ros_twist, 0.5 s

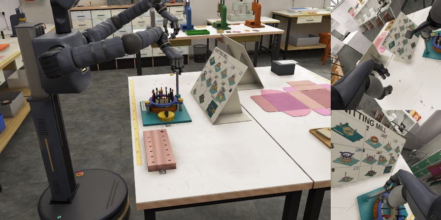R 582 71 175, 2 -5 -100, 78 -63 5, 10, tips 15 30 124, 15 65 126, 6 44 74, -10 41 66, -21 39 59. L 551 376 316, 0 0 -100, -91 42 0, 25, tips 15 -27 124, 24 -67 126, 6 -67 125, -10 -40 66, -22 -39 59. Base. Camera 576 -1403 629, -4 91 -41, 100 3 -3

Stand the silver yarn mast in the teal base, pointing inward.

right_twist: {linear: {x: -0.001, y: 0.000, z: 0.048}, angular: {x: 0.03, y: 0.01, z: 0.00}}
right_gripper: {position: 0.010}
right_thumb: {thumb_x: 0.000, thumb_y: 0.000, thumb_z: 0.000}
right_index: {index_x: 0.000, index_y: 0.000, index_z: 0.000}
right_middle: {middle_x: 0.000, middle_y: 0.000, middle_z: 0.000}
right_ring: {ring_x: 0.000, ring_y: 0.000, ring_z: 0.000}
right_little: {little_x: 0.000, little_y: 0.000, little_z: 0.000}
left_twist: {linear: {x: 0.000, y: 0.000, z: 0.000}, angular: {x: 0.00, y: 0.00, z: 0.00}}
left_gripper: {position: 0.025}
left_thumb: {thumb_x: 0.000, thumb_y: 0.000, thumb_z: 0.000}
left_index: {index_x: 0.000, index_y: 0.000, index_z: 0.000}
left_middle: {middle_x: 0.000, middle_y: 0.000, middle_z: 0.000}
left_ring: {ring_x: 0.000, ring_y: 0.000, ring_z: 0.000}
left_little: {little_x: 0.000, little_y: 0.000, little_z: 0.000}
cmd_vel: {linear: {x: 0.000, y: 0.000}, angular: {z: 0.000}}
